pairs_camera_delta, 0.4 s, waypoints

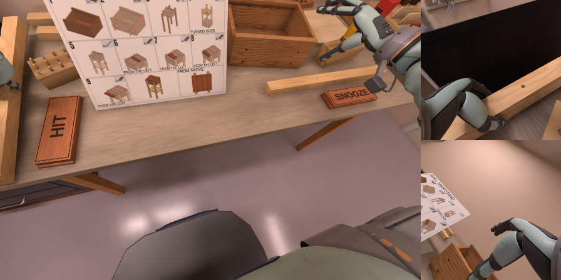R 256 -239 373, -45 -26 85, -31 -85 -42, 81, tips 13 -10 103, 18 89 104, 3 90 105. L -574 -145 463, -22 -5 97, 95 -26 20, 34, tips 11 -14 104, 17 -60 105, 4 -61 105. Base. Head -19 47. Camera 1182, 10 -42 -90

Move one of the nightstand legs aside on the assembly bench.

R: position x=+0 y=+0 z=+0 rotation rx=+0.0 ry=-0.1 rz=+0.0 index index_x=+0 index_y=+0 index_z=+0 middle middle_x=+0 middle_y=+0 middle_z=+0 | L: position x=-2 y=+11 z=+23 rotation rx=+0.1 ry=+0.0 rz=+0.1 grip=-15 thumb thumb_x=+3 thumb_y=-32 thumb_z=-10 index index_x=+0 index_y=+22 index_z=-8 middle middle_x=+0 middle_y=+11 middle_z=-4 | base forward=+0 left=+0 turn_left=+0.0
